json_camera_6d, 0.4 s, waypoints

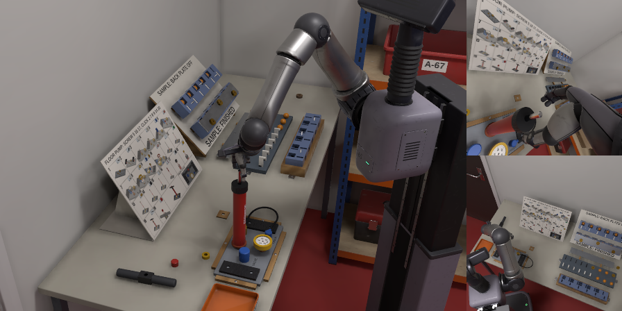R 19 44 1518, -1 85 53, -22 -52 83, 61, tips 12 3 104, 20 76 105, 6 76 106, -8 34 55. Base. Camera 1126, 0 -85 -53
{"arm": {"position": [0.019, 0.044, 1.518], "rotation": [-0.976, 0.111, -0.188, -0.219, -0.517, 0.828], "gripper": 0.061, "thumb": [0.012, 0.003, 0.104], "index": [0.020, 0.076, 0.105], "middle": [0.006, 0.076, 0.106], "ring": [-0.008, 0.034, 0.055]}, "base": [0.000, 0.000, 0.000]}

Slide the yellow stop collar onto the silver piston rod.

{"arm": {"position": [0.020, 0.018, 1.503], "rotation": [-0.976, 0.114, -0.187, -0.219, -0.518, 0.827], "gripper": 0.061, "thumb": [0.012, 0.003, 0.104], "index": [0.020, 0.076, 0.105], "middle": [0.006, 0.076, 0.106], "ring": [-0.008, 0.034, 0.055]}, "base": [0.000, 0.000, 0.000]}
